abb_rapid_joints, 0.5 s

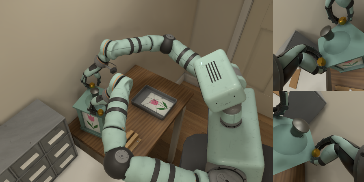R joints 99 62 -64 83 106 -78 42, 662 -179 199, 1 -1 -100, 90 43 0, 35, tips 13 16 105, 20 63 106, 6 63 105. L joints 114 32 -72 88 104 -114 126, 574 -34 197, 0 0 -100, -99 -16 0, 33, tips 13 -17 104, 20 -62 105, 5 -63 105. Torso joints 154. Base. Camera 282 552 990, 16 -67 -72, -97 -23 0
T_ROB_R: MoveAbsJ [99.1,61.8,-63.7,82.9,105.6,-78.0,41.8], vmax, fine, tool0;
T_ROB_R: g_MoveTo 34.8;
T_ROB_R: Set_thumb [12.9,15.7,104.5];
T_ROB_R: Set_index [19.9,63.0,105.6];
T_ROB_R: Set_middle [5.7,63.2,105.1];
T_ROB_L: MoveAbsJ [114.4,32.0,-72.5,87.7,103.7,-114.0,125.5], vmax, fine, tool0;
T_ROB_L: g_MoveTo 33.2;
T_ROB_L: Set_thumb [12.9,-16.8,104.5];
T_ROB_L: Set_index [20.0,-62.3,105.1];
T_ROB_L: Set_middle [5.2,-62.8,105.5];
Set_torso [154.0];
Set_base [0.0,0.0,0.0];

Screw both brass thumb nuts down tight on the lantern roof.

T_ROB_R: MoveAbsJ [95.1,57.1,-55.0,69.4,125.1,-84.6,2.7], vmax, fine, tool0;
T_ROB_R: Set_thumb [13.1,15.5,104.5];
T_ROB_R: Set_index [20.1,63.4,105.1];
T_ROB_R: Set_middle [5.8,63.6,105.6];
T_ROB_L: MoveAbsJ [125.0,24.4,-85.6,75.3,122.7,-124.7,155.7], vmax, fine, tool0;
T_ROB_L: g_MoveTo 33.9;
T_ROB_L: Set_thumb [12.2,-16.7,104.5];
T_ROB_L: Set_index [20.0,-62.2,105.1];
T_ROB_L: Set_middle [5.2,-62.6,105.4];
